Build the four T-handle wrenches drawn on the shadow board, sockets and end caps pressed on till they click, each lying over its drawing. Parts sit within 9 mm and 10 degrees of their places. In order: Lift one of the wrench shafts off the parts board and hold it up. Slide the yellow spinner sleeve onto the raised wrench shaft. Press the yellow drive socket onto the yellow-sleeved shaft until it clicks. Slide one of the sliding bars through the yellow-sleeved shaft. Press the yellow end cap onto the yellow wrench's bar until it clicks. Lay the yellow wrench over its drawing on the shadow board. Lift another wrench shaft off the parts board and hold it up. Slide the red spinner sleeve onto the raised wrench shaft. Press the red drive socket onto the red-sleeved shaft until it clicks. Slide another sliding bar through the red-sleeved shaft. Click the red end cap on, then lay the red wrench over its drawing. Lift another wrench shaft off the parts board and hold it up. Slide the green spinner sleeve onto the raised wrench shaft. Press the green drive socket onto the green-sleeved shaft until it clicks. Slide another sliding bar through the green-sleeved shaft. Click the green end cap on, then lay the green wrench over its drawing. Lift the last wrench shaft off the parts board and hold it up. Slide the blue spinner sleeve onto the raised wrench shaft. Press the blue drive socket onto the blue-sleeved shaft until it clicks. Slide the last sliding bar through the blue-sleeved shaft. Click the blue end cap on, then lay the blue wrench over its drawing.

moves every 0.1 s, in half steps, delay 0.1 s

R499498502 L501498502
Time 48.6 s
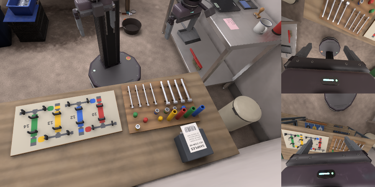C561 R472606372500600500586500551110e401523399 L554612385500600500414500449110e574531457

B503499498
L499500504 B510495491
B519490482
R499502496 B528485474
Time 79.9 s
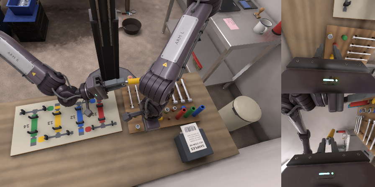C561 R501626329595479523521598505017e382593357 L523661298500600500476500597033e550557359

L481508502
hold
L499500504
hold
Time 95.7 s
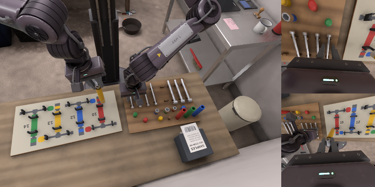C561 R477628323523597506406524476017e390549334 L510672332500600500402500479022e565580374

L501516504500500500478
L501510504
L500506502
hold
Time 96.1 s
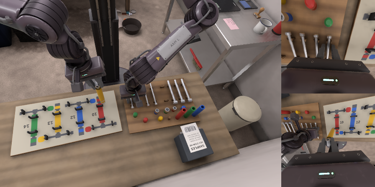C561 R477628323523597506406524476017e390549334 L510676332500600501402500479022e564582375

hold
hold
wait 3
L500474502498500501500
L499452498499500506500
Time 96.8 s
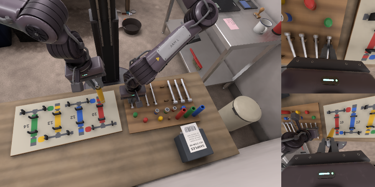C561 R477628323523597506406524476017e390549334 L510676332500600501402500479007e564582375

L491448485495498521500
L482450473493498537500
L476450461490500551500
L472448454486500558500
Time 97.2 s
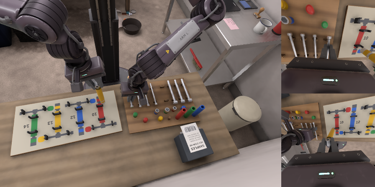C561 R477628323523597506406524476017e389549334 L507666328485599497404485478007e571579378

L470444454485500562500e538504540
L471442452485498562500e525506533
L473440450485498562500
L475440453485500560500
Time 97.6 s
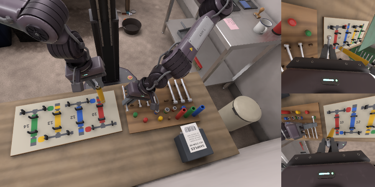C561 R477628323523597506406524476017e389549334 L502655319448585488417447481007e580580388

L475440453485500560500
L476438455485498562500
L478436456485498562500
L479438458486498558500
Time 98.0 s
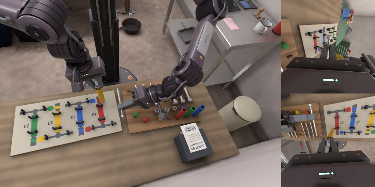C561 R477628323523597506406524476017e390549334 L496642308416551480450414489007e578586391

L476444463489500553500
L472452473492500543500
L458464486493500527500
L447476499497500512500
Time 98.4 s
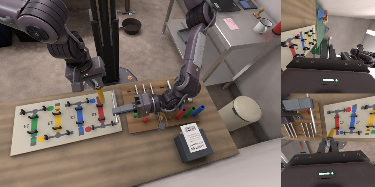C561 R477628323523597506406524476017e390549334 L491629297403506477494400498007e569591387

L452484505499498504500
L468490506
L485494504
hold
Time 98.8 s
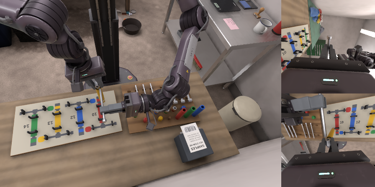C561 R477628323523597506406524476017e389549334 L481625297403500476500400500007e565595387

hold
hold
L496492507
L493488511
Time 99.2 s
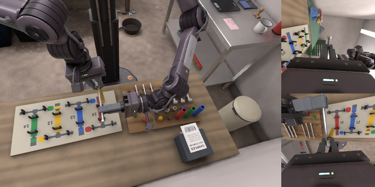C561 R477628323523597506406524476017e390549334 L481625297403500476500400500007e565595386

L494492515
L496496516
L497496514
L495498513
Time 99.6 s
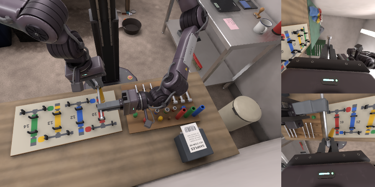C561 R477628323523597506406524476017e389549334 L480624299403500475500400500007e566596389

L495498513
L495498511
hold
hold
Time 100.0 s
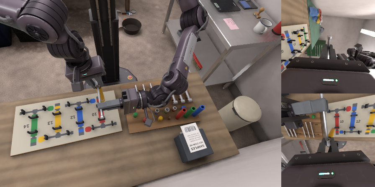C561 R477628324523597507406524476017e389549334 L480624299403501475499400500007e566596390

L497498503
L499498496
L499498494
L501498494500502500500
L501496496
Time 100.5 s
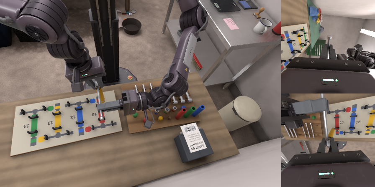C561 R477628323523597506406524476017e390549334 L480624298403500476500400500007e565595388

hold
hold
hold
L501502506
L502506511500498500500
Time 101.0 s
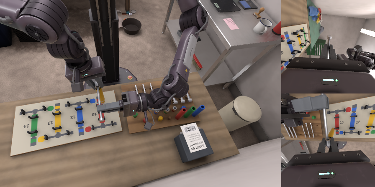C561 R477628323523597506406524476017e389549334 L480624297403500477500400500007e565595386

L499504512e507500504
L497498514
L497496512
L500498510
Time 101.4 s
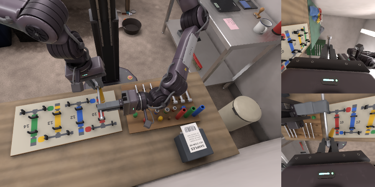C561 R477628323523597506406524476017e389549334 L479625299403500476500400500007e566595388

L501498506
hold
hold
L494496523
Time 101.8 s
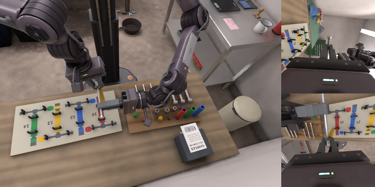C561 R477628323523597506406524476017e390549334 L479625300403500476500400500007e567596389

L490496543
L489498553
L489498555
L491498547
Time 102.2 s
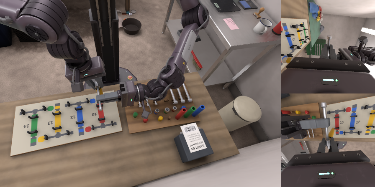C561 R477627323523597506406524476017e389549334 L477624309403500476500400500007e569598395

L491498539
L493498527
R500500502500500500510 L496498517
R500498502500500500509 L500498510
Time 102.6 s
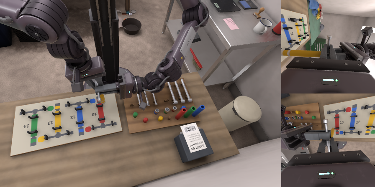C561 R477628323523597506406524476017e390549334 L475624316403500476500400500007e571600402

hold
hold
hold
hold
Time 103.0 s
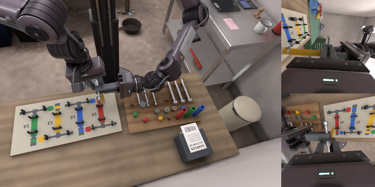C561 R477628323523597506406524476026e390549334 L475625316403501476499400500007e572600403

R499498506
R497498520e500488498
R494496532e496478499
R492494531
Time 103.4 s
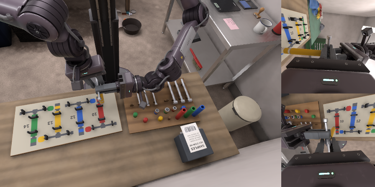C561 R477627325523597506406524476026e389548334 L475625316403501476499400500007e572601403

R494496523
R497498514
hold
L500498502
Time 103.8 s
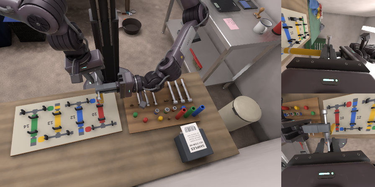C561 R475627329523597506406524476026e387547335 L475625316403501476499400500007e572600403

R501498502500500500474
hold
hold
hold
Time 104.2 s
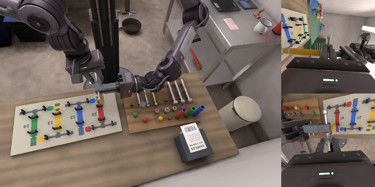C561 R476627329523597506406524476026e388547335 L475625316403501476500400500007e572600403

hold
R500500502
hold
hold
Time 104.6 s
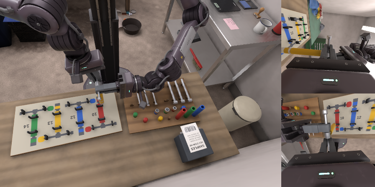C561 R476627329523597506406524476007e388547335 L475625316403501476499400500007e572600403

hold
hold
L500496502500500500512
hold
hold
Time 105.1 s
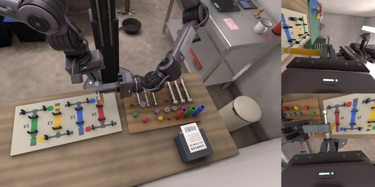C561 R476627329523597506406524476007e387547335 L475625316403501476499400500007e572600403

hold
hold
hold
L513502507
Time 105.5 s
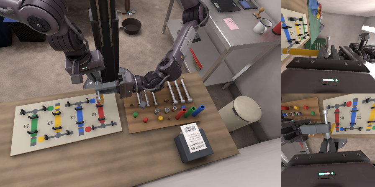C561 R475627329523597506406524476007e388547335 L475624316403501476499400500019e572600402

L536500513
L558506514502500492500
L574518510505500481500
L578530502509500465515
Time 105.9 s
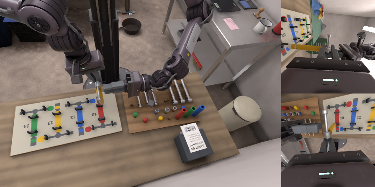C561 R475627329523597506406524476007e388547334 L484626318403505476495400499019e576598405

L573542495512500451500
R502496500500506502500 L570548490514500444500
R510498502501520502500 L571548488514500442500e522446460
R520498503503536505500 L574548491514500442500
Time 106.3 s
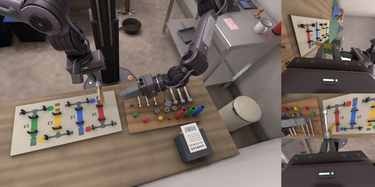C561 R476627329522597506405523480007e388547334 L501635316412542478459409490033e584588404

R528500505504550507500 L576548492514500442500
R534500506504560509500e554484480 L578546492514500442500
R535500507504564509500e564474481 L578544492514500442500e489476469
R538498505504566509500e568472484 L576544492514500442500e477470441
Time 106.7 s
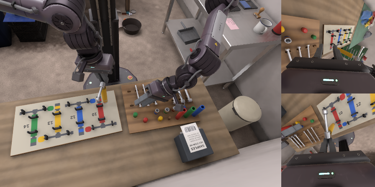C561 R483628329518598501404517520007e397546331 L519646314439578484424437481034e586578395

R535500507506568510500e569472488 L576544492516502442500
R536500505506568510500e578462492 L577536490514500444500
R535500507506566510500e579466497 L571536495513500446500
R534498506504566509500e574468502 L559530496511500455500
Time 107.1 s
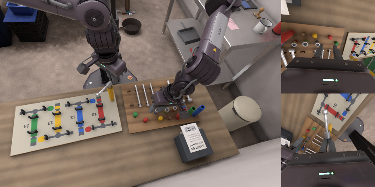C561 R492628330510600499425508566007e412539328 L536655312478597494406477476034e581572383

R531500508504564509500e569474504 L544530498508500467500e461486456
R529498507504556509500e560480506 L527526500505500479500e469486466
R523498506504546507500e550488508 L510524500502500490500
R516498504503534505500e535492507 L500520502501500496500
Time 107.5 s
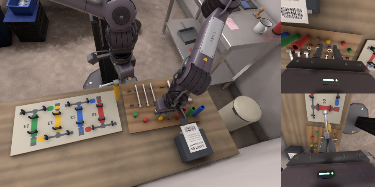C561 R499629331502600499461501592007e427533329 L545662311499600500403499475034e574568375

R509496504501522502500e525490506
R503496503500512502500 L495500503
R500498502
R497498503500502500500
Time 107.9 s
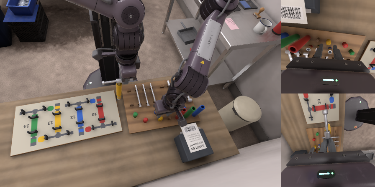C561 R501629331500600500476500597007e432531330 L545664311500600500403500475034e572569374

hold
R498496501
hold
hold
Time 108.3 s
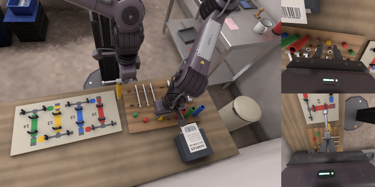C561 R501629331500600500476500597007e432532330 L545664311500600500403500475034e572570374

R496496501 L495498503
hold
R495496503
hold
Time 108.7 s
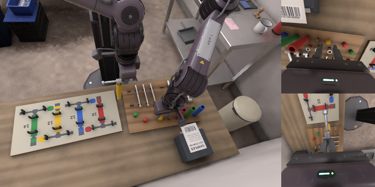C561 R501629331500600500476500597007e432531330 L545664311500600500403500475034e572570374

R498496501
hold
L498506501
L498522500
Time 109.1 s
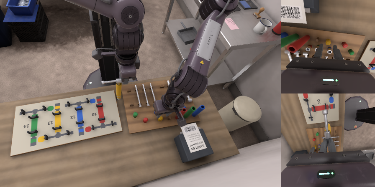C561 R501629331500600500476500597007e432531330 L545664311500600500403500475034e572570374

L500532500
L500534502498502500500
L498528501
L498518501500500500500
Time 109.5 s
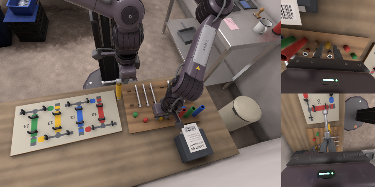C561 R501629331500600500476500597007e432531330 L545671310500600500403500476034e570572374

L497510503500500500466
L499506504
hold
hold
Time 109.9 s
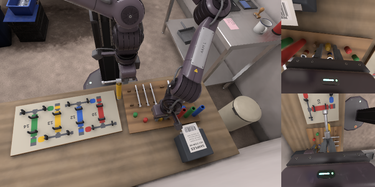C561 R501629331500600500476500597007e432531330 L545674310500600500403500476034e569574373

hold
hold
hold
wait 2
L497474503
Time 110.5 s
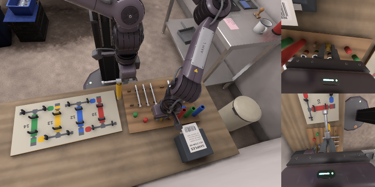C561 R501629331500600500476500597007e432531330 L545674310500600500403500476020e569574373

L497450503500500502500
L494434507498500510500
L486430515495500519500
L473438524491500537500
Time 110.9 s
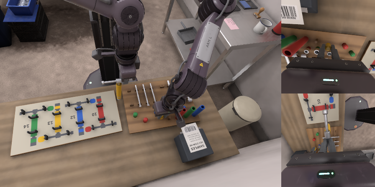C561 R501629331500600500476500597007e432531330 L545665311497600499403497476020e574571376

L465452535489500553500e563500571
L462456538487500563500e560506583
L460454538484500564500
L462452538484500564500
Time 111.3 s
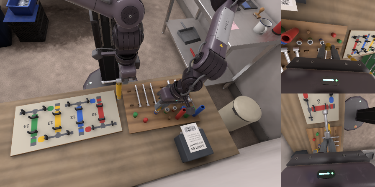C561 R501629331500600500476500597007e432531330 L538653317462592491411461478020e588570391

R496496501 L462450538484500564500
L462450538484500564500
L464448539484500564500
L466446539482500564500
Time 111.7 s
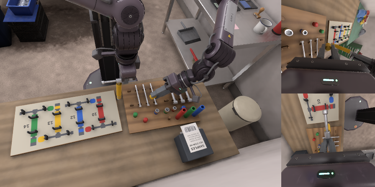C561 R501629331500600500476500597007e432531330 L530643325425563481439422485020e595573409

L470446540482500564500
L473452537486500558500
L476458531488500551500
L472470520491500537500e489524512
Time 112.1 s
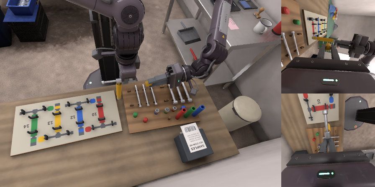C561 R501629331500600500476500597007e432531330 L525632332406525477475403494020e595578420

L467480510494500523500
L465488502497500512500
L469496499
L482498498
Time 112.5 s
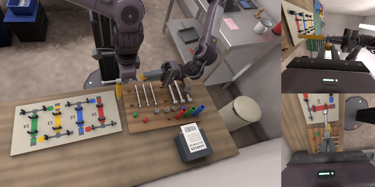C561 R501629331500600500476500597007e432531330 L519626336403501476499400500020e593583423

hold
hold
hold
L490500500
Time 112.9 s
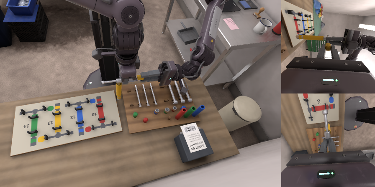C561 R501629331500600500476500597007e432531330 L516626335403500476500400500020e593583422

L482500498500498500500
L480500497
L482500498
L480500499
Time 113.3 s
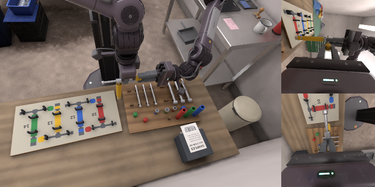C561 R501629331500600500476500597007e432531330 L513627334403500475500400500020e592585422

L476498498
L474498498
L476498496
L476498498
